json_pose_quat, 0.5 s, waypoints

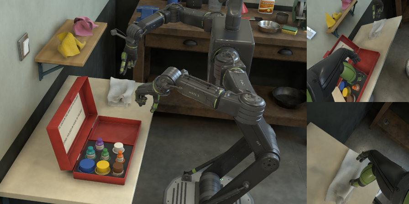R 523 -166 928, 17 55 -82, 8 -83 -55, 73, tips 15 3 125, 24 91 126, 6 91 126, -10 40 66, -21 39 60. L 340 337 1054, 8 -6 -100, -78 62 -10, 40, tips 15 -19 124, 24 -74 125, 6 -75 125, -10 -40 66, -22 -39 60. Base. Camera 212 1746 1965, 6 -84 -53, -99 -10 5
{"right": {"position": [0.523, -0.166, 0.928], "rotation": [0.289, -0.953, -0.014, -0.093], "gripper": 0.073, "thumb": [0.015, 0.003, 0.125], "index": [0.024, 0.091, 0.126], "middle": [0.006, 0.091, 0.126], "ring": [-0.010, 0.040, 0.066], "little": [-0.021, 0.039, 0.060]}, "left": {"position": [0.340, 0.337, 1.054], "rotation": [0.021, -0.433, 0.900, -0.044], "gripper": 0.040, "thumb": [0.015, -0.019, 0.124], "index": [0.024, -0.074, 0.125], "middle": [0.006, -0.075, 0.125], "ring": [-0.010, -0.040, 0.066], "little": [-0.022, -0.039, 0.060]}, "base": [0.000, 0.000, 0.000]}

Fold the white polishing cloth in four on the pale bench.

{"right": {"position": [0.526, -0.214, 0.905], "rotation": [0.414, -0.903, 0.018, -0.113], "gripper": 0.086, "thumb": [0.015, -0.004, 0.125], "index": [0.024, 0.098, 0.126], "middle": [0.006, 0.098, 0.126]}, "left": {"position": [0.339, 0.337, 1.053], "index": [0.023, -0.074, 0.125], "middle": [0.006, -0.074, 0.125], "ring": [-0.010, -0.040, 0.067], "little": [-0.021, -0.039, 0.060]}}
